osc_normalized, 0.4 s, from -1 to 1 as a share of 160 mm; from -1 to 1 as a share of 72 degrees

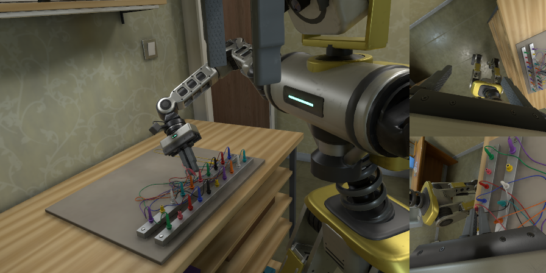R 245 -330 909, -13 71 -69, 77 -37 -52, 6. L 295 173 1268, 0 0 -100, 0 -100 0, 110. Base. Camera 411 460 1312, -24 -90 -36, -95 29 -10

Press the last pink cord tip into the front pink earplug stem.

[0.348, 0.473, -0.057, 0.049, -0.366, 0.239, 1.00, 0.000, 0.000, 0.000, 0.000, 0.000, 0.000, -1.00, 0.000, 0.000, 0.000]
